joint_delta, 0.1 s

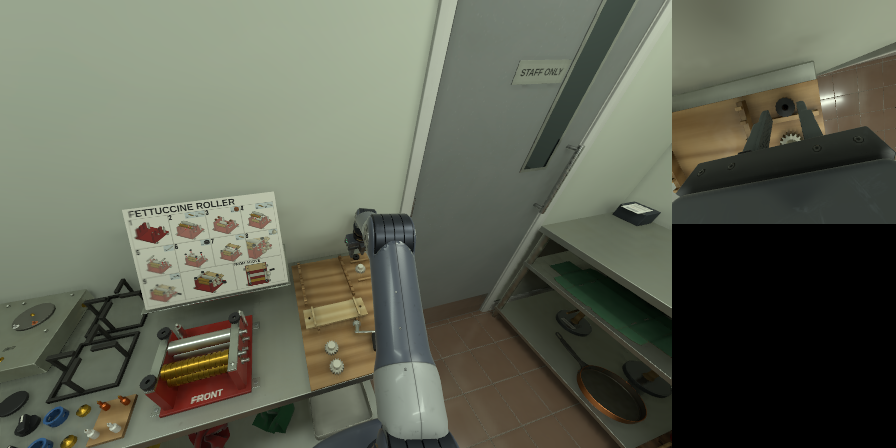R joints 13 68 45 5 52 -20, 726 -139 49, 26 2 -97, 7 -100 0, 38. Torso joints 568. Base. Camera 27 131 749, 78 -20 -59, -25 -97 0

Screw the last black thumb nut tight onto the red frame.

R500504498500499500500 B500500500
